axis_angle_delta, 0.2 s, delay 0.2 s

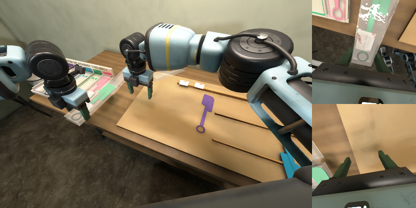R 608 5 71, 0 0 -100, -49 -87 0, 83. L 510 237 95, 2 15 -99, -50 -85 -14, 62. Base. Head -8 49. Camera 219 -11 437, 65 -9 -75, -14 -99 0

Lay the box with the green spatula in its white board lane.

right position: 0.0 0.0 0.0
left position: -0.8 5.0 0.7; rotation: -0.82 -0.57 -0.05 0.4; gripper: 5.9
base: 0.0 0.0 0.0
